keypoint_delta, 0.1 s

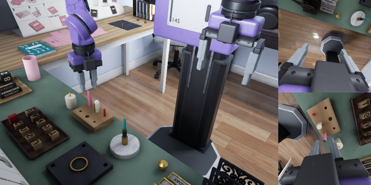R -163 414 665, 0 100 0, -85 0 -52, 30. L 196 238 459, 0 100 0, -79 0 61, 94. Base. Camera 528, 1 55 83, 100 -3 0

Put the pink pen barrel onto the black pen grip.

R500524500496499497504499502 L500500500 B500500500
